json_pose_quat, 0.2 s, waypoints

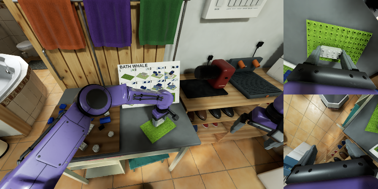R 350 -376 237, 0 0 -100, 50 86 0, 94. L 524 -73 29, 0 0 -100, -63 78 0, 62. Base. Camera 131 6 639, 71 5 -70, 7 -100 0
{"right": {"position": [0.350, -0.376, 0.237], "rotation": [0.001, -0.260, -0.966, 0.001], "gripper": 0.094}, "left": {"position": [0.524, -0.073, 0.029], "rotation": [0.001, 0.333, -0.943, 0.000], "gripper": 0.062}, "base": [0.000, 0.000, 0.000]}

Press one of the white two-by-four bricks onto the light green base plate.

{"left": {"position": [0.524, -0.073, 0.014], "gripper": 0.052}}
